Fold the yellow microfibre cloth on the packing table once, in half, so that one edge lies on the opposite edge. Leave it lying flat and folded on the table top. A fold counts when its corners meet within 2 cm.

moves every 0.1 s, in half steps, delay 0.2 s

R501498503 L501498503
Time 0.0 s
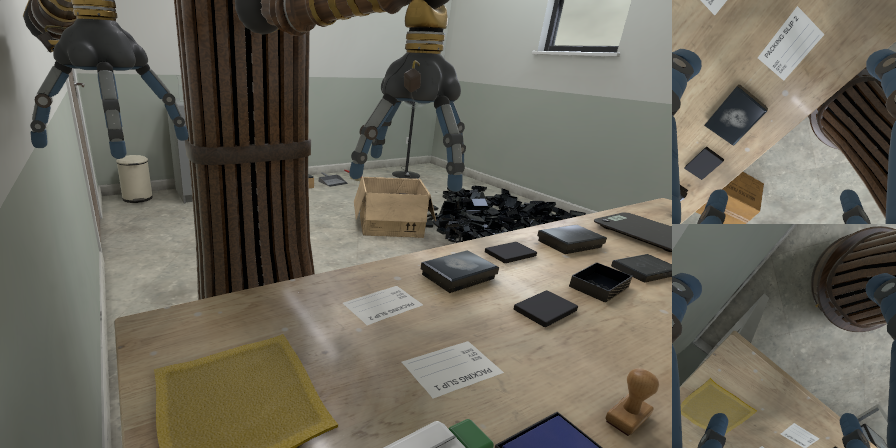C522 R405536434500600500588500547196t500390679i609500679m500609679r391500679e340489512 L534542431500600500412500453196t500610679i610500679m500390679r390500679e458477502

hold
R503502503
R505508504500504500500e511508505
R507514505503506499500e520514510
R509518504503506499500e528516511
R514524503503508499500e533520514
R516530502503510497500e540524514
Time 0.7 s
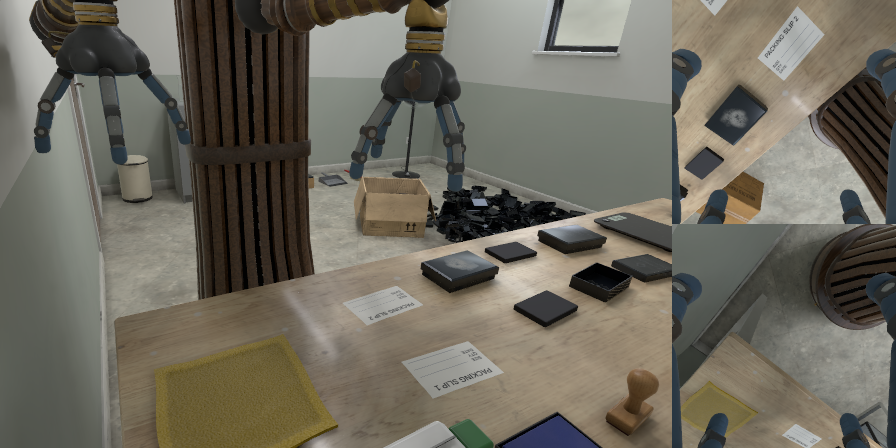C522 R406539434501600502590498544196t500390679i609500679m500609679r391500679e344491514 L534542431500600500412500453196t500610679i610500679m500390679r390500679e458477502

R521532502503512497500e546526515
R523534501503514497500e555528514
R529536499503514497500e560528512
R531536493505514498500e566530508
R532536490505514498500e571528501
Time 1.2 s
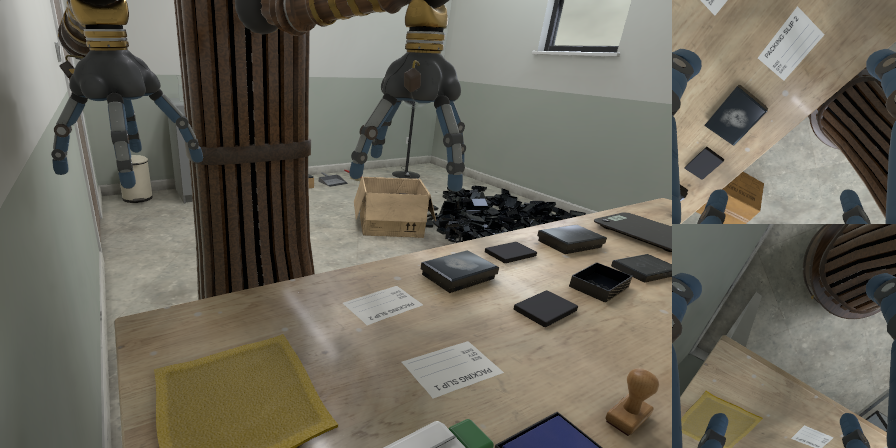C522 R412548433504600505594494533196t500390679i609500679m500609679r391500679e357498518 L534542431500600500412500453196t500610679i610500679m500390679r390500679e458477502

R537536485503514497500e572528497
R541532480502512496500e574526494
R541528474501512498500e577524486
R540524467501514498500e577522480
R539520462501512498500e574518472
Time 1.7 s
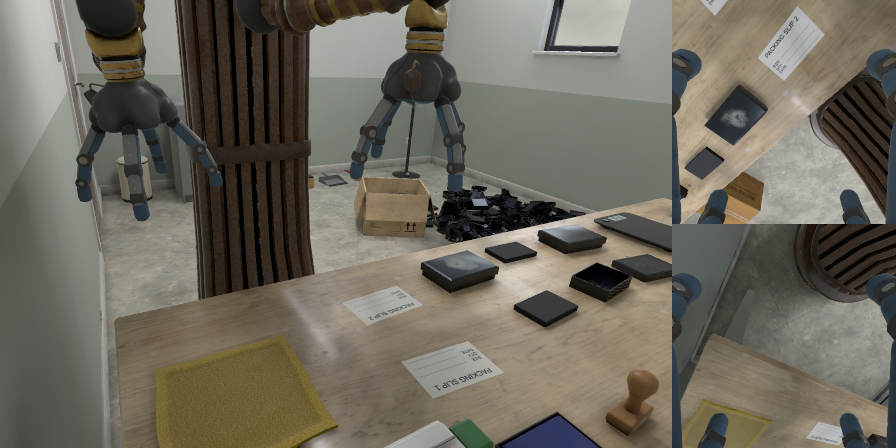C522 R422558427508599508597490520196t500390679i609500679m500609679r391500679e377505517 L534542431500600500412500453196t500610679i610500679m500390679r390500679e458477502

R537516457500512500500e570514466
R532512453499510502500e565512462
R528506449497510501500e560510460
R524502447497510501500e554506457
R518498445497508503500e549502455
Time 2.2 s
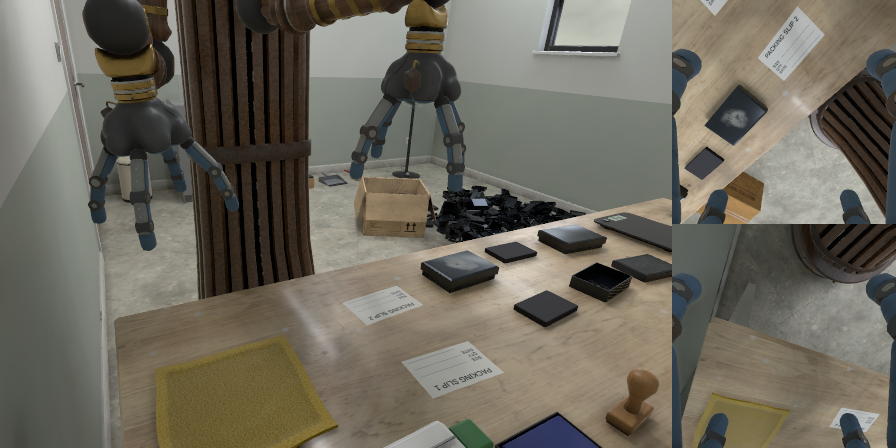C522 R431563414509599508599490510196t500390679i609500679m500609679r391500679e395509508 L534542431500600500412500453196t500610679i610500679m500390679r390500679e458477502

R514496445497508503500e542500455
R511494448495508502500e537500457
R505492452494506504500
R500490457496504505500
R502490464497504503500
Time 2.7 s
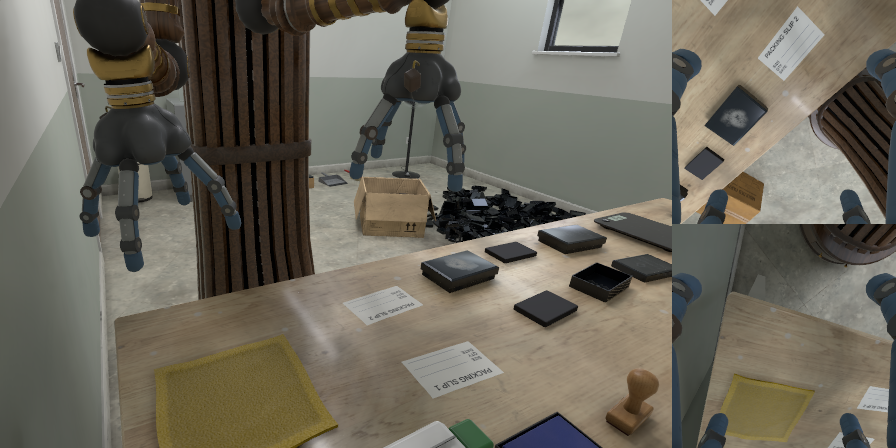C522 R434562399507600505600493502196t500390679i609500679m500609679r391500679e406509496 L534542431500600500412500453196t500610679i610500679m500390679r390500679e458477503

R500490470497504503500
R498492478
R497494486497502501500
R499496493
hold
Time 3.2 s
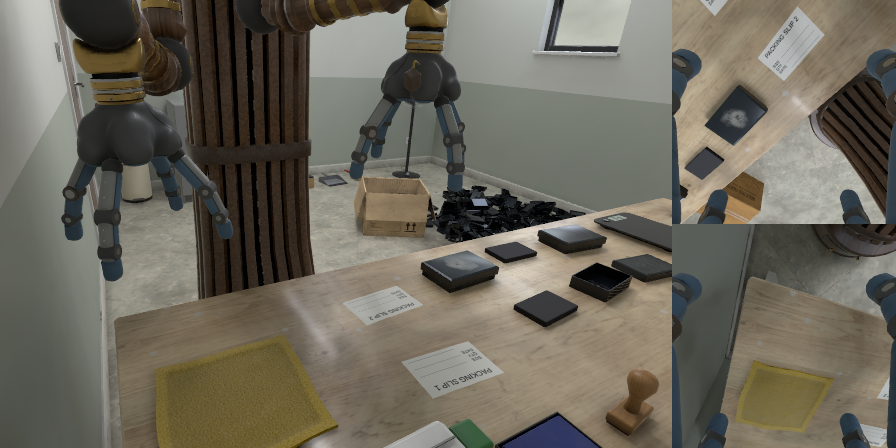C522 R434561390505600503600495500196t500390679i609500679m500609679r391500679e409509489 L534542431500600500412500453196t500610679i610500679m500390679r390500679e458477503

hold
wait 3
R502496505
hold
hold
R500498504 Li499500500m500501500r501500500
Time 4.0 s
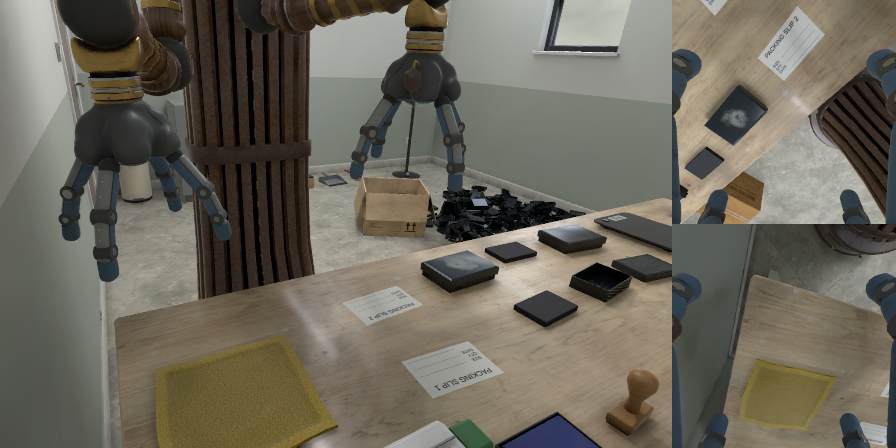C522 R434560390505600502600495499196t500390679i609500679m500609679r391500679e409509489 L534542431500600500412500453196t500610679i610500679m500390679r390500679e458477503

R501498503t500506500i494500500m500494500r506500500 L499500502500504500500t500494500i494500500m500506500r506500500
R502498501500502500500t500512500i489500500m500489500r511500500 L496500498500510500500t500488500i488500500m500512500r512500500
R503498497t500511500i489500500m500489500r511500500 L492500494499518502500t500489500i488500500m500512500r512500500
R506498496500504500500t500509500i489500500m500489500r511500500 L485500489499528502500t500491500i489500500m500511500r511500500
R509498493500506500500t500506500i489500500m500489500r511500500 L481500483497536501500t500494500i489500500m500511500r511500500
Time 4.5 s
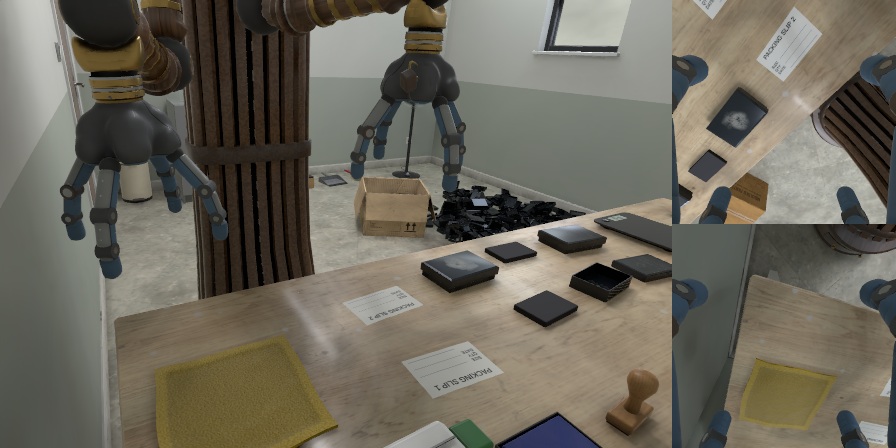C522 R434560390505600502600495499179t500401679i599500679m500599679r401500679e410509489 L532542430500600500408500460178t500599679i599500679m500401679r401500679e459478503

R510500491500506500500t500505500i489500500m500489500r511500500 L476502479497544501500t500495500i489500500m500511500r511500500
R512500487500506500500t500505500i489500500m500489500r511500500 L472504473497548501500t500495500i489500500m500511500r511500500
R513502484500506500500t500507500i489500500m500489500r511500500 L469508470498548504500t500493500i489500500m500511500r511500500
R514502482500506500500t500508500i489500500m500489500r511500500 L469510470497548503500t500492500i489500500m500511500r511500500
R513504484500506500500t500508500i489500500m500489500r511500500 L468512467497548503500t500491500i489500500m500511500r512500500
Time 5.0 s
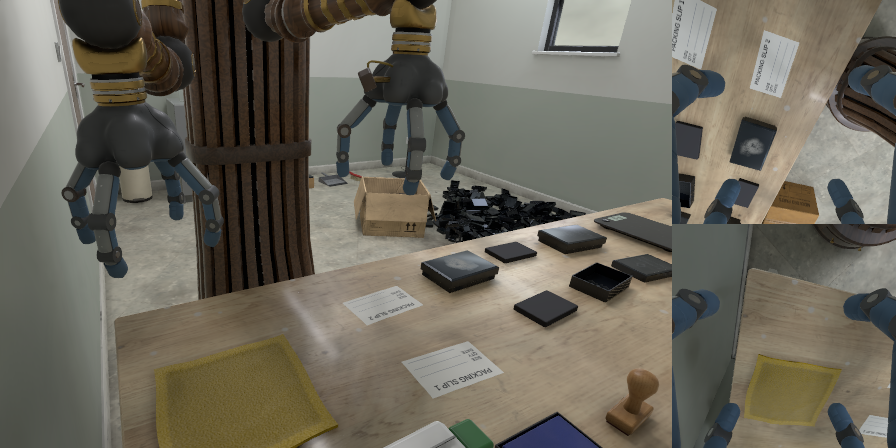C522 R437561386506600503600495493153t500411679i583500679m500583679r417500679e412508485 L525544422498600500400498500153t500590679i582500679m500418679r418500679e462482505

R513506484500506500500t500508500i489500500m500489500r511500500 L468516467497548503500t500491500i488500500m500512500r512500500
R513506484500506500500t500509500i489500500m500489500r511500500 L469516470495548502500t500491500i488500500m500512500r512500500
R513506484500506500500t500509500i488500500m500488500r512500500 L469518470495550502500t500491500i488500500m500512500r512500500e514502493
R515506485500506500500t500509500i488500500m500488500r512500500 L470520468495550502500t500491500i488500500m500512500r512500500
R516508483501506498500t500509500i488500500m500488500r512500500 L472522469495548502500t500490500i488500500m500512500r512500500
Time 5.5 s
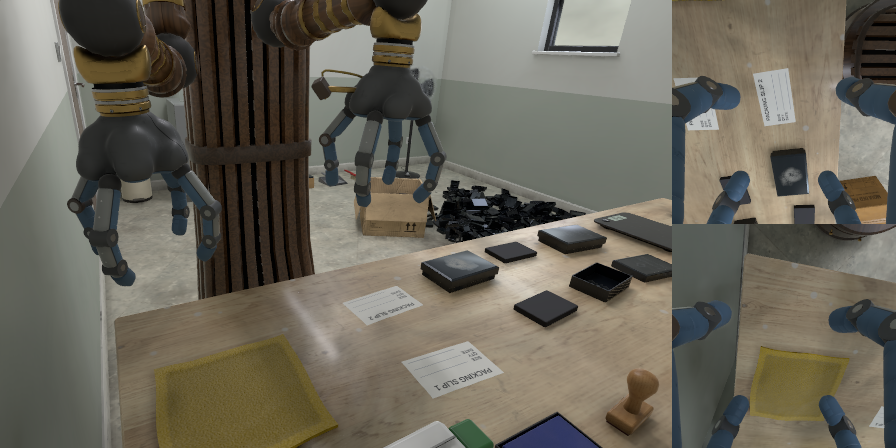C522 R440563380506600503599495487123t500424679i566500679m500566679r434500679e415507480 L516548413496600498411497546121t500575679i565500679m500435679r435500679e466484505

R514510482501506498500t500511500i487500500m500487500r513500500 L474524470495548502500t500488500i488500500m500512500r512500500
R514508482500508500500t500512500i487500500m500487500r513500500 L470526468495548502500t500488500i487500500m500513500r513500500
R513510484500506500500t500512500i487500500m500487500r513500500 L467528469495548502500t500488500i487500500m500513500r513500500
R513512484500506500500t500513500i487500500m500487500r513500500 L465530468493548501500t500487500i487500500m500513500r513500500
R513512484500506500500t500513499i487500499m500487499r513500499 L464530466493548501500t500487500i487500500m500513500r513500500e515492480
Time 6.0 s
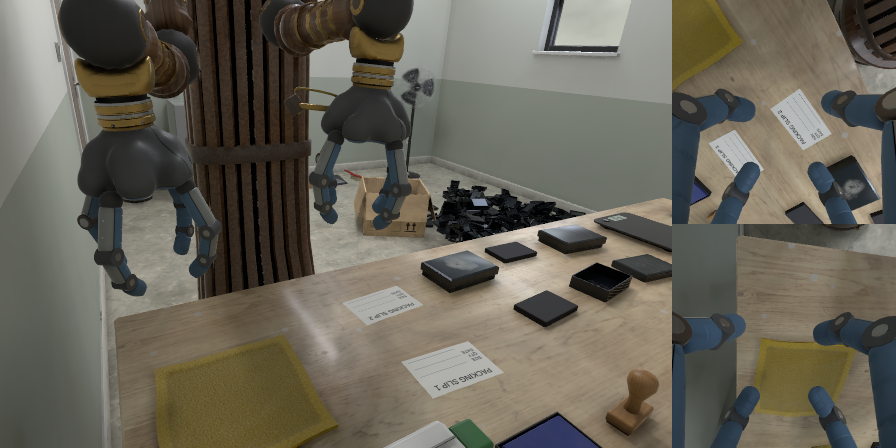C522 R444566375506600504598494481091t500439679i550500679m500550679r450500679e418505475 L508555404494600498438498578089t500560679i549500679m500451679r451500679e470484502

R515512485500506500500t500513499i487500499m500487499r513500499 L461532462493548501500t500487500i488500500m500512500r512500500e513486475
R516514483498506499500t500513500i494500500m500494500r506500500 L456532460493550501500t500487499i494500499m500506499r506500499e514484471
R513514484498506499500t500512500i495500500m500495500r505500500 L453534461493550501500t500487499i495500499m500505499r505500499
R512514486500506500500t500511500i497500500m500497500r503500500 L451534461493548501500t500497499i495500498m500505498r505500498
R512512487500506500500t500502499i493500498m500493498r507500498 L452532463491546501500t500492496i483500493m500517493r517500493
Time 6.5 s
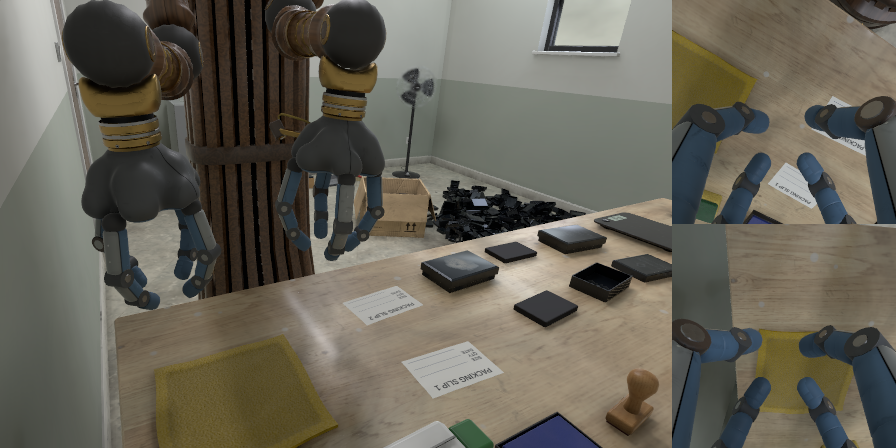C522 R447571369507600504597494475053t500461679i533500679m500533679r467500679e421503469 L496566392491600496486502599050t500537679i533500679m500467679r468500679e475481495

R511510489500506500500t500509496i482500493m500482493r518500493 L457528467491544501500t500497500i499500500m500501500r500500501
R508508492500506500500t500501500i499500500m500499500r501500500 L465522475493538501500t500498501r496500502
R507504494t500507498i494500497m500494497r506500497 L472514480494532500500t500500503i508500504m500492504
R505502498500502500500t500497503i509500504m500509504r491500504 L480508490496522500500t500499499i498500499m500502499r503500498
R502500501500502500500t500500502 L491504496497512501500t500490495i484500493m500516493r516500492
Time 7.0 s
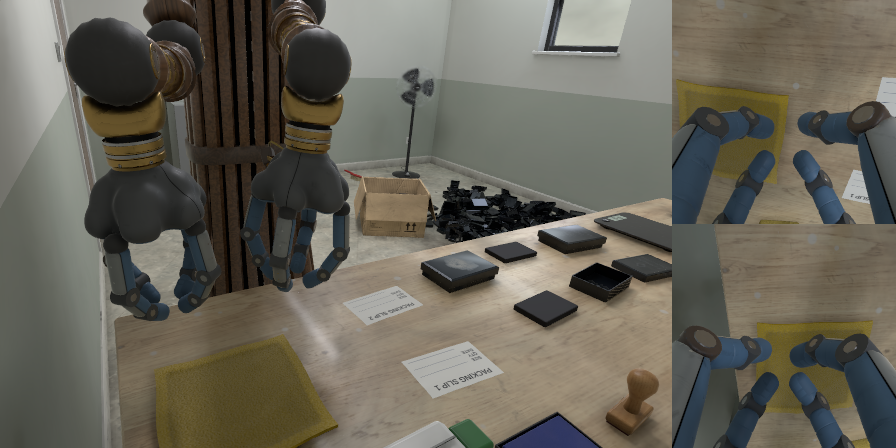C522 R450574366507600505595494470035t500470677i524500676m500524676r476500676e423501465 L485573383490599495525508597042t500533679i529500678m500471678r470500678e480477488

Ri507500503m500507503r493500503 Lt500499501i502500501m500499501r499500501
R501498503 Lt500501502m500494503
L500498504i510500504
hold
Lr498500500
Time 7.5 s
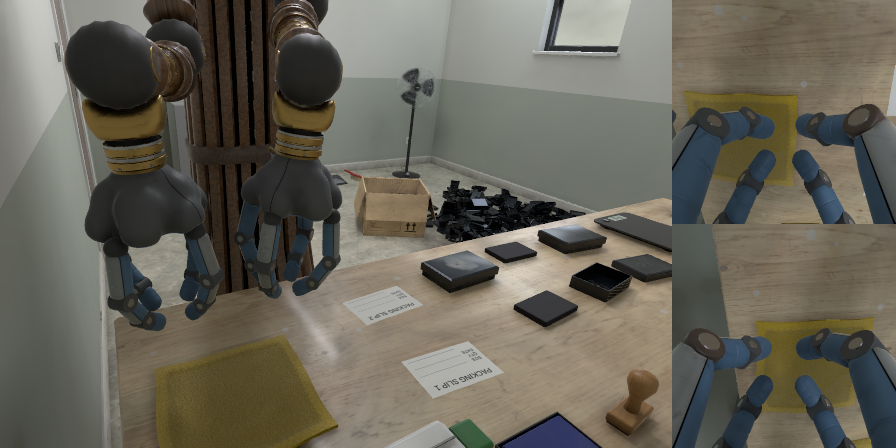C522 R450574365507600505595494469041t500469679i530500679m500530679r470500679e423501465 L483574382489599495530509595040t500530679i529500679m500471679r471500679e480476487

Lm500499500
L502496505
L501494507
hold
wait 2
R501502503e494502493 L501502503
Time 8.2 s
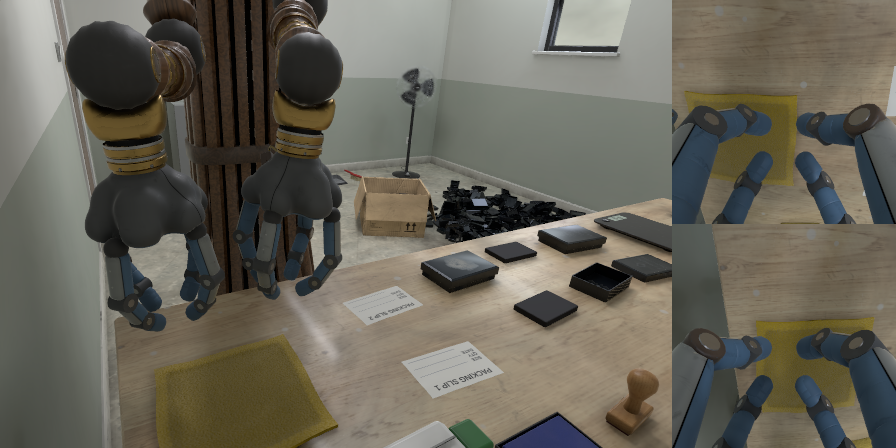C522 R450574365507600505595494469042t500469679i531500679m500531679r469500679e423501465 L483574382489599494530509595042t500530679i530500679m500469679r469500679e480476487

R501514503e494514493 L501514503e502508490
R498530504e500530494 L502530505e501524492
R501542503e502538494 L500540504e503536493
R501544503e502540494 L501544503e506538492
R501536503e502540494 L501538503e505538493
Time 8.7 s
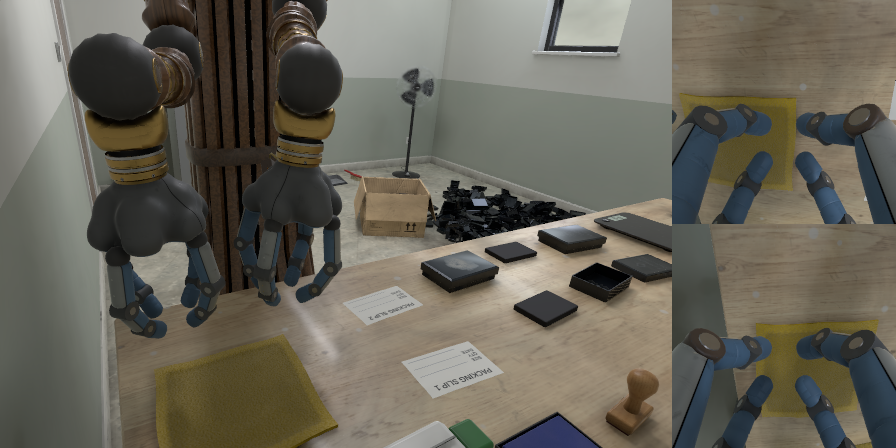C522 R450579365507600505595494469042t500469679i531500679m500531679r469500679e422507465 L483579383489599494530509595042t500530679i530500679m500469679r469500679e480482487

R501524503e502528494 L500524504e505526493
hold
hold
hold
hold
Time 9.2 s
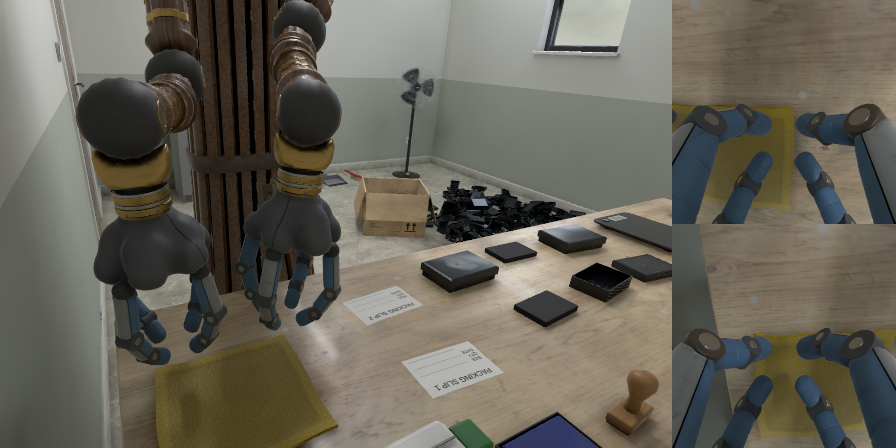C522 R450587365507600505595494469042t500469679i531500679m500531679r469500679e422513465 L483586382489599494530509595042t500530679i530500679m500469679r469500679e479489487

hold
R501500503 L501500503
R501510503e502510494 L501510503e506506492
R501524503e502526494 L501524503e503522493
R500530504e502532494 L500530504e503530493
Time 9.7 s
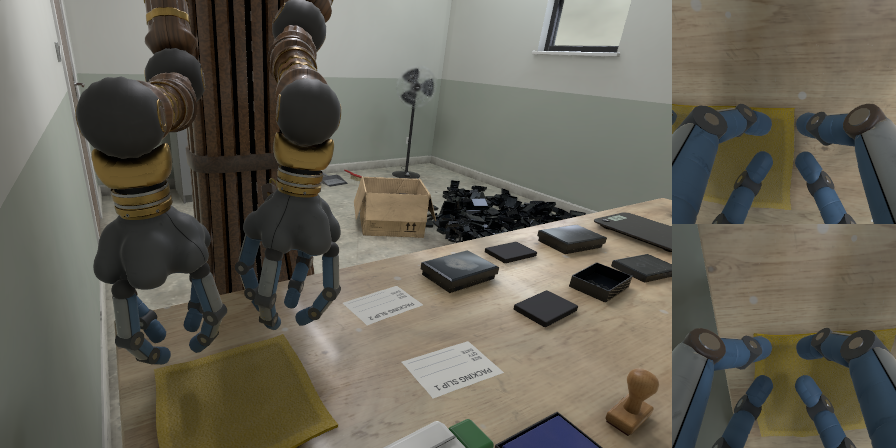C522 R450587365507600505595494469042t500469679i531500679m500531679r469500679e422514465 L483587382489599494530509595042t500530679i530500679m500469679r469500679e480489487

R501522503e502524494 L499522502e505520493
hold
hold
hold
hold
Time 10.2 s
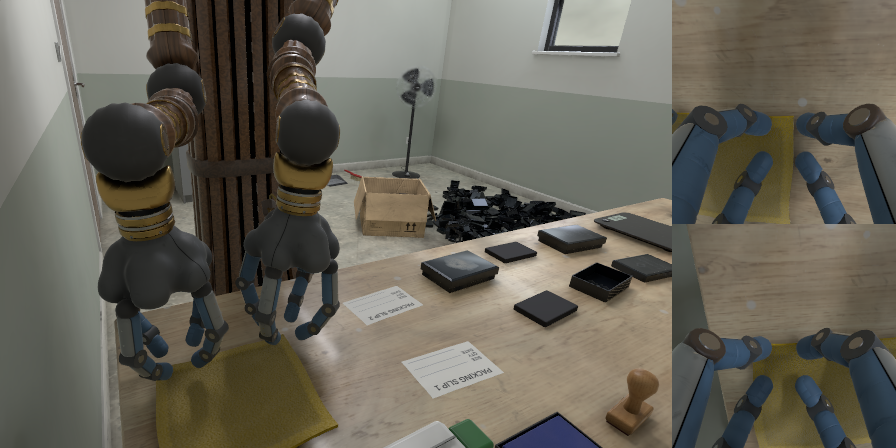C522 R450593365507600505595494469042t500469679i531500679m500531679r469500679e422520465 L483593382489599494530509595042t500530679i530500679m500469679r469500679e479495487

hold
R499510493 L496510494
R495520485498498499500 L489520485500498500500
R495522485 L489522485
R496516488498498499500 L491518490498498499500
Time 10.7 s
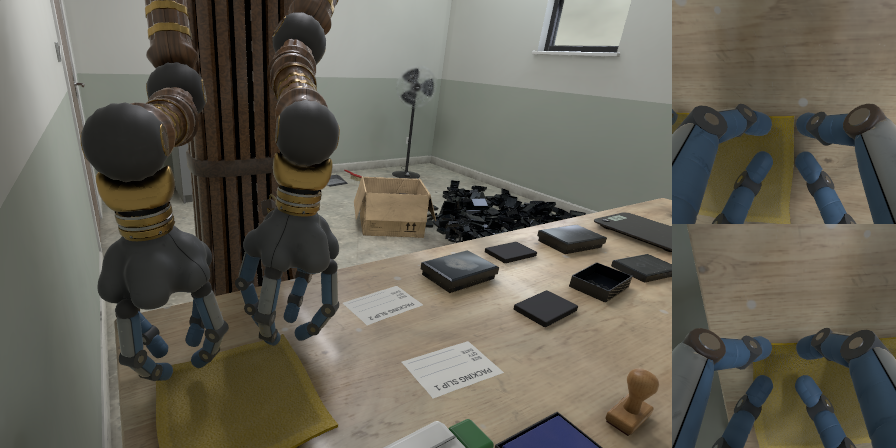C522 R450595364508600504595494470042t500469679i531500679m500531679r469500679e423519463 L482594381489599494529509595042t500530679i530500679m500469679r469500679e481492484

R498508495 L495510496
R499506502 L499504502
Rt500499500r498500501 L500504504
Rr497500501 Lt500501501r499500501
Rt500498500 Lt500502501
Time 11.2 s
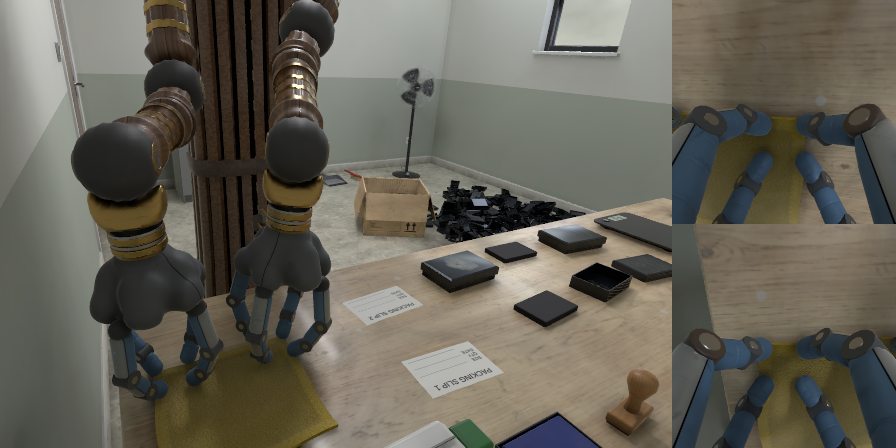C522 R449598361508600504595494471041t500470679i531500679m500531679r471500678e423518461 L481598378490599494528509596041t500530678i530500679m500469679r470500678e484489480

hold
Rt500501501i497500500m500497500r500500502 Lt500499501i497500500m500503500r501500501
R502506505t500503501i495500500m500495500r502500501 L497504503t500496501i495500500m500505500r504500501
R506506507t500504501i495500500m500495500r503500501 L495504502m500505500
R507508509t500505501i494500500m500494500r504500501 L493504501t500495500i495500500m500506500r505500500
R507506509t500504501i494500500m500494500r504500501 L493504501t500495500i495500500m500506500r505500500
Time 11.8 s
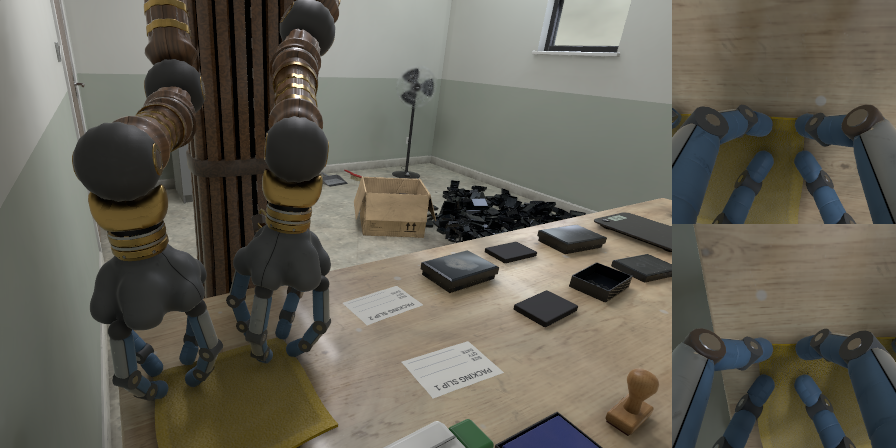C522 R449598361508600503595494471036t500473679i528500679m500528679r473500678e423518461 L480598378490599494528509596035t500527679i527500679m500472679r473500679e484488479

R509506510t500505500i494500500m500494500r504500501 L493504501t500495500i495500500m500506500r505500500
R509508510t500505500i494500500m500494500r504500501 L495504502t500496501i495500500m500506500r504500501
R507506509t500505500i494500499m500494499r504500500 L495504502t500496501i495500500m500506500r504500501
R507506509t500504500i494500499m500494499r504500500 L495504502t500496501i495500500m500506500r504500501
Rt500505500i494500499m500494499r505500500 Lt500495500i494500500m500506499r505500500
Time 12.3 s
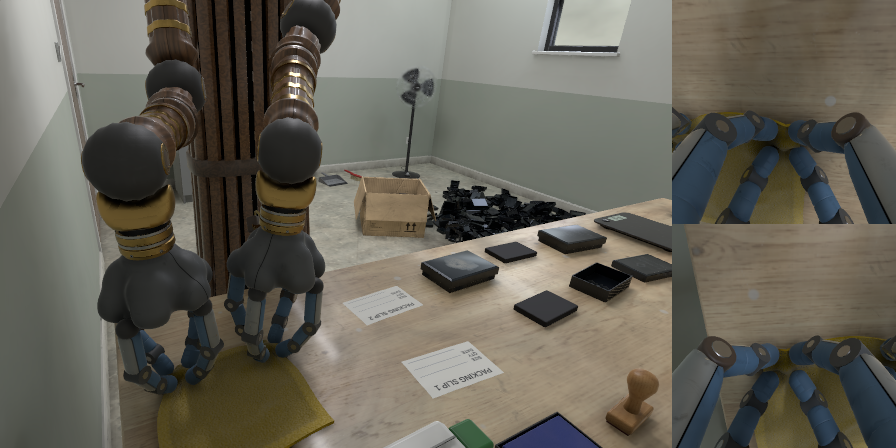C522 R451598362508600503595494471019t500481679i520500679m500520679r480500679e423518462 L478598377490599494528509595019t500519679i521500679m500480679r480500679e485487478

R504506506t500504500i495500500m500495500 Lt500498499i494500499m500507499r500500499
Rt500504500i495500500m500495500r499500500 Lt500500499i494500499m500507499
Rt500501500i494500500m500494500 Lt500502500i493500499m500506499
Ri497500499m500493499 Lm501507499
R501508507t500502499i496500498m501496498r501500500 Li497499499m501507500
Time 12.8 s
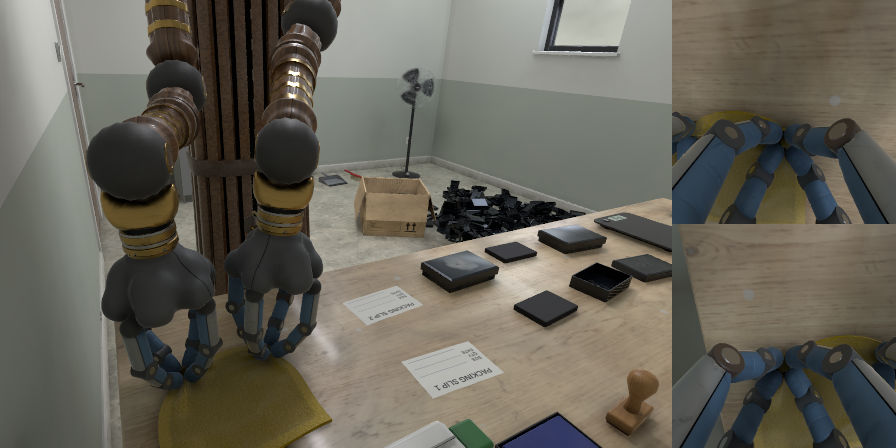C522 R452598362508600503595494471009t500486679i515500680m500515680r483500679e423518462 L478598376490599494528509595008t500515678i515501680m499488680r482500678e485486477

Rt500512493i482501489m501483489r515500492 L501504507i496499498m501507500
Rt500521487i469501479m501470478r528500483 Lt500491495i482499489m501516489r513500493
Rt500527482i461500470m501462470r536500475 Lt500481489i469499479m501528478r526499484
Lt500475484i460499470m501537468r535499476
R500504504t500525483 L501500509m501536470
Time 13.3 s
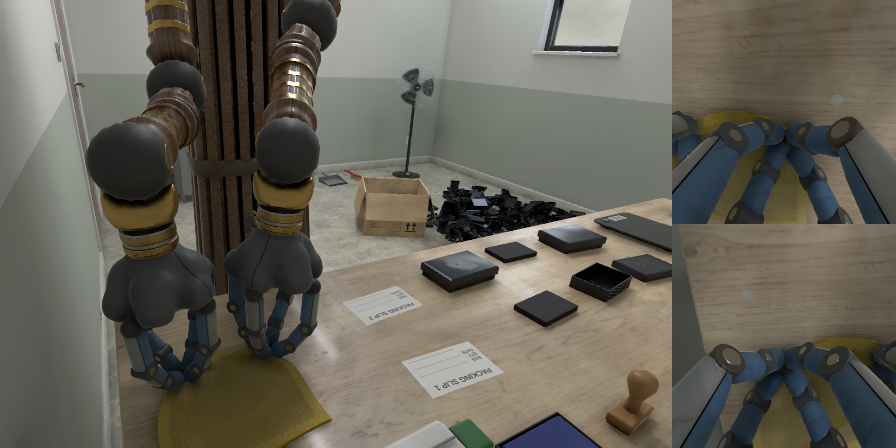C522 R452598363508600503595493471006t500487678i513500680m499512680r484500678e423519462 L478598376489599493528510595003t500515678i513501680m499492680r483501677e485486477

R500496506 L500492511i462500471r532499477
R501486509502498501500 L500484511502500501500
R501476509 L500474511
R501470509 L500470511
R499474508 L500474511501500498500
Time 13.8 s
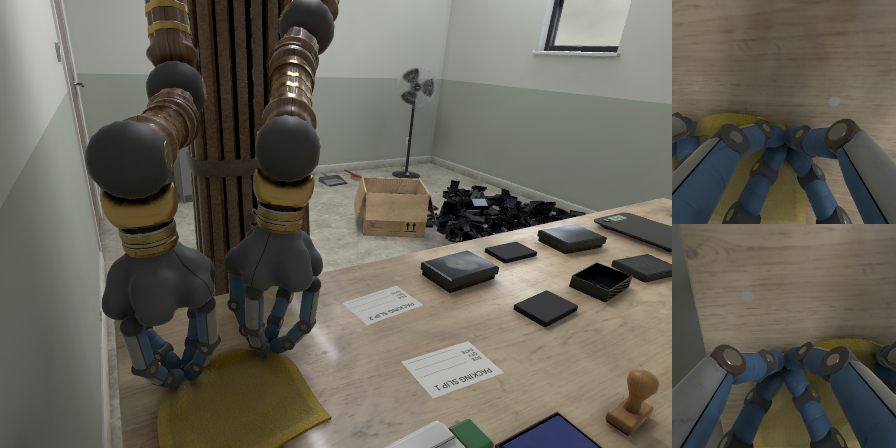C522 R452596363508600504596494471005t500488678i513500679m499512679r485501678e423519463 L478596377489599494528509596002t500513677i512500679m500492679r485501677e482489480

R500482506 L499480508
R501490503
L500496504
hold
hold
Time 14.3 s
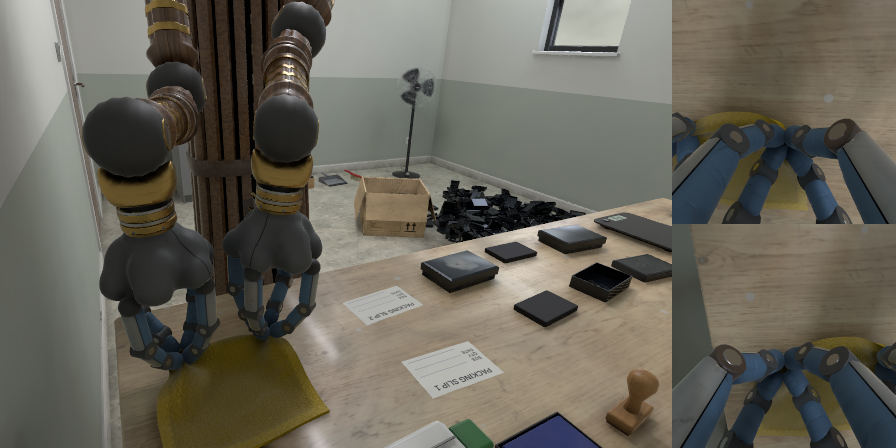C522 R452591364508600504596494472005t500488678i513500679m499512679r485501678e423519463 L477591378490599495528508596002t500513677i512500679m500492679r485501677e480490482

R500498504
R500496506 L500496504
R500488506 L498490506
R495478511 L495480511
R491462522496500498500 L493464523496498500500
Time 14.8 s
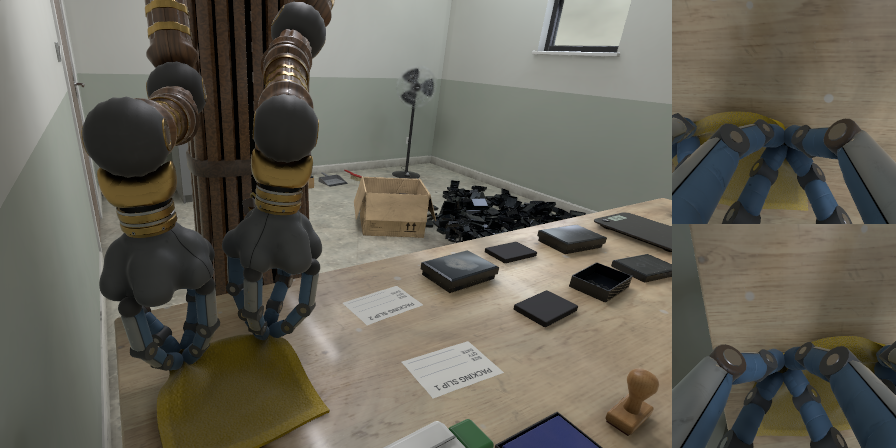C522 R452591364508600504596494472005t500488678i513500679m499512679r485501678e423519464 L477591378490599495528508596002t500513677i512500679m500492679r485501677e479490483

R487450536493500497500 L489450537493498497500
R483442551491502496500 L483444551492498494500
R479442561490502494500 L481442561490498494500e463544580
R478446564490502494500 L481446568490498494500e471546586
R478448564492500494500r534499475 L483448569490498494500e484542582
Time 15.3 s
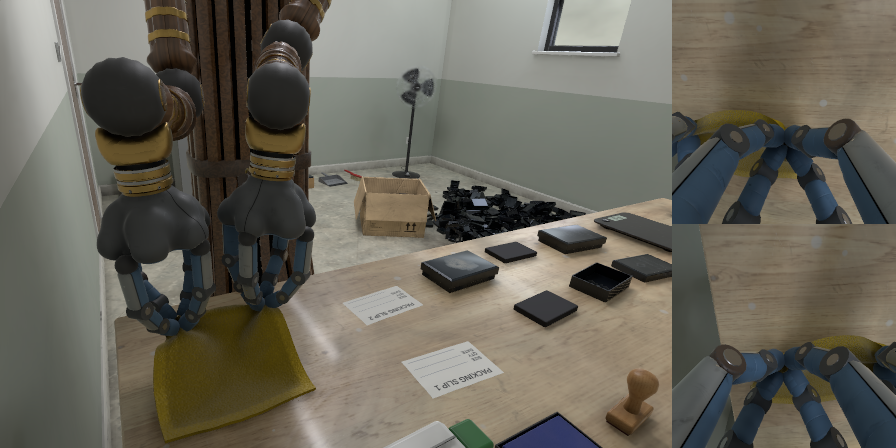C522 R448579373510599498595490471005t500488678i513500679m499512679r485501678e416524477 L474579386492599489527513595002t500513677i512500679m500492679r485501677e469502502

R483444558493500495500 L488444560492500494500e492534566
R491440542495500496500 L496440542494500498500
R508444512 L510446513
R522462483500500500500 L523464486
R529500462 L532500465
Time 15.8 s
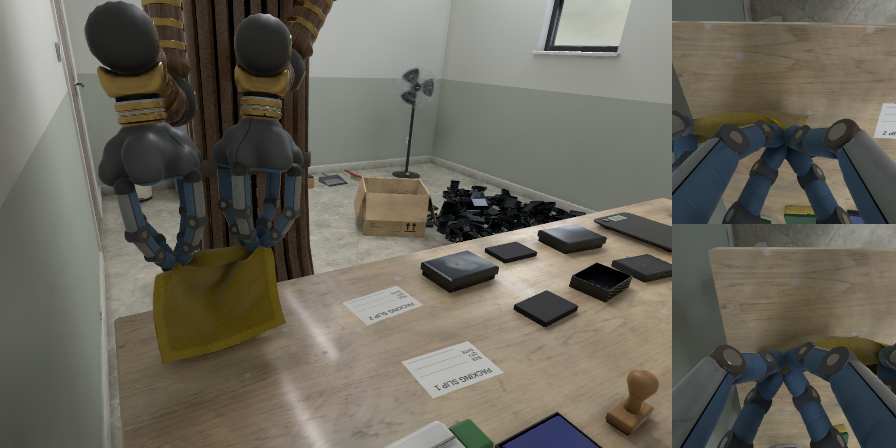C522 R444564387515598490595483472005t500488678i513500679m499512680r485501678e410527489 L471564401496598480527520594002t500512677i512500679m500492679r485501677e467510517

R529532456 L533532457
R529542456504500502500 L529542456502500501500
R530540454503500503500 L529542456504500502500
R529534449505500504500 L531536450507500505500e517454423
R531530446508500506500 L534532445508502506500e525444409
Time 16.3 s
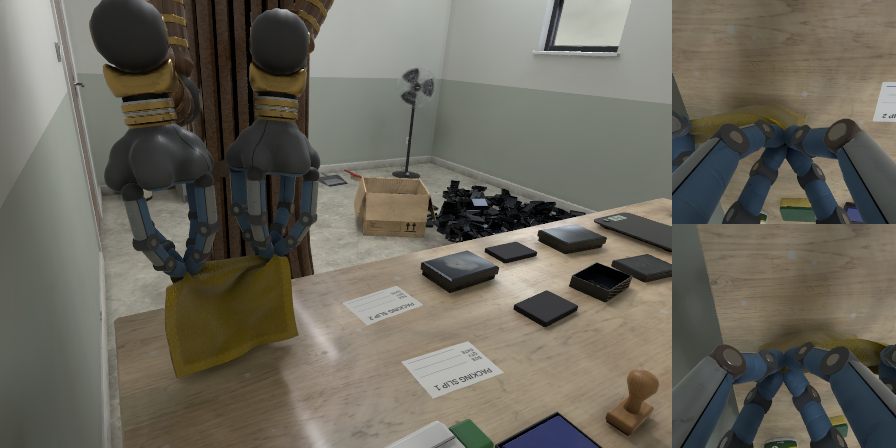C522 R451567376514599492595484472005t500488678i513500679m499512680r485501678e416525480 L478567391496598482527518594002t500513677i512500679m500492679r485501677e469506508

R535528441510500506500 L533528440508502506500
R533532446510498506500 L533532446508500506500
R525542461508498506500 L525540461508500506500
R515550478505500504500 L517550479507502505500
R500546504 L502546505
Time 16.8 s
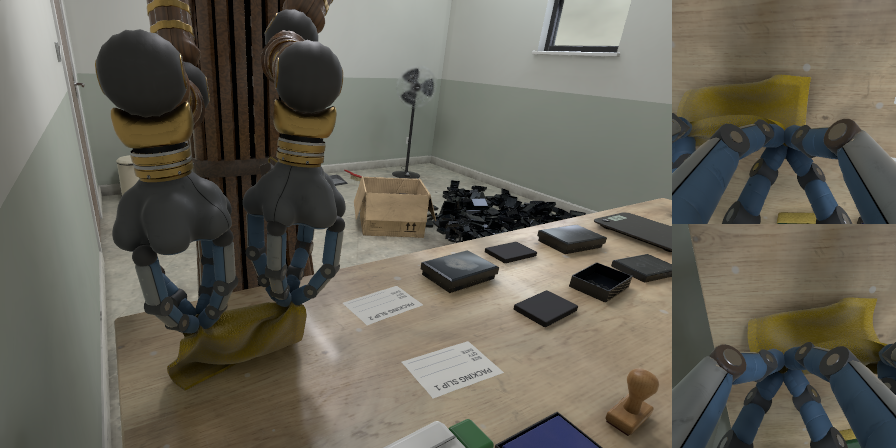C522 R460578360509600503596493472005t500488678i513500679m499512679r485501678e427516458 L487578374491599492527510596002t500513677i512500679m500492679r485501677e481489481

R487538527 L489538526
R483522532 L483522532
R488506523 L487508525
R495502511 L497502514
R501502503
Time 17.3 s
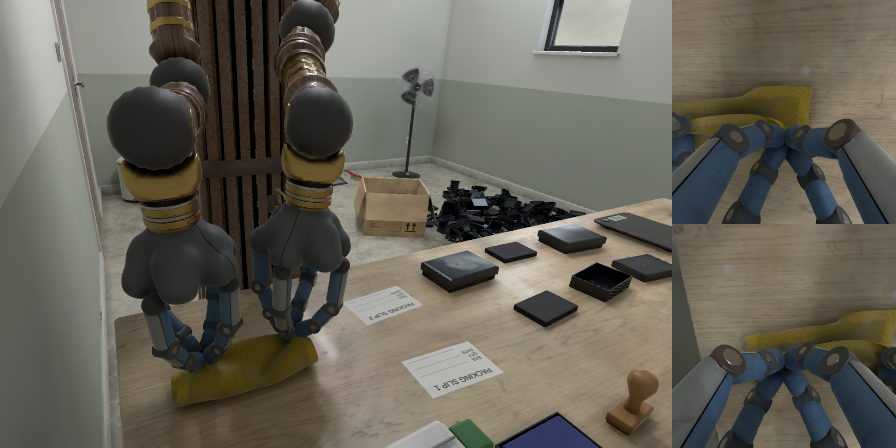C522 R459588362507600504596494471005t500488678i513500679m499512679r485501678e425518461 L486588377489599494528509596001t500513677i512500679m500492679r485501677e482490482

hold
L501498503
R500496504
hold
R500496506
